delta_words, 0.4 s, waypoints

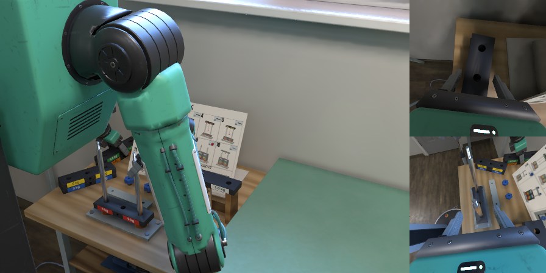R -193 682 1060, -56 76 32, 49 -1 87, 74. L -355 883 1499, 29 87 40, 80 0 -59, 76. Base. Camera 920, -1 48 87, 100 1 0

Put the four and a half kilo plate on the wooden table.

R right 0 tipaway 0 L away 1 tipaway 0 close 40 B500500500
